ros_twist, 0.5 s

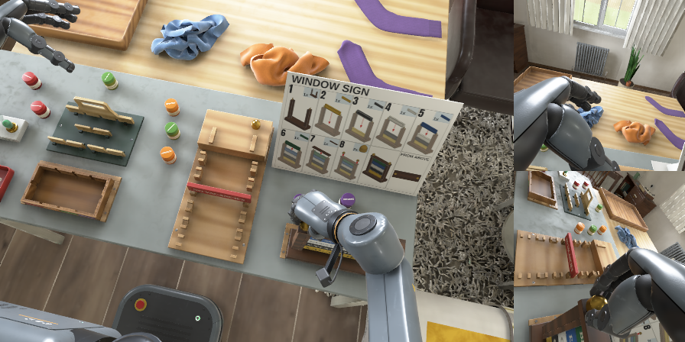R 397 -406 1079, 0 -1 -100, 64 77 -1, 17, tips 17 29 124, 25 62 125, 6 63 124, -14 43 56. L 577 80 1316, 24 -70 -67, -94 -35 3, 96, tips 17 13 122, 29 -106 123, 6 -107 125, -18 -107 121. Base. Camera 197 -344 1858, 35 8 -93, 21 -98 0

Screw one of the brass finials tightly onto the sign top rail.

right_twist: {linear: {x: 0.000, y: -0.002, z: 0.004}, angular: {x: 0.00, y: 0.01, z: 0.92}}
right_gripper: {position: 0.024}
right_thumb: {thumb_x: -0.005, thumb_y: -0.033, thumb_z: 0.007}
right_index: {index_x: 0.001, index_y: 0.024, index_z: 0.006}
right_middle: {middle_x: 0.000, middle_y: 0.014, middle_z: 0.004}
right_ring: {ring_x: 0.000, ring_y: 0.000, ring_z: 0.000}
left_twist: {linear: {x: 0.000, y: 0.000, z: 0.000}, angular: {x: 0.00, y: 0.00, z: 0.00}}
left_gripper: {position: 0.096}
left_thumb: {thumb_x: 0.000, thumb_y: 0.000, thumb_z: 0.000}
left_index: {index_x: 0.000, index_y: 0.000, index_z: 0.000}
left_middle: {middle_x: 0.000, middle_y: 0.000, middle_z: 0.000}
left_ring: {ring_x: 0.000, ring_y: 0.000, ring_z: 0.000}
cmd_vel: {linear: {x: 0.000, y: 0.000}, angular: {z: 0.000}}
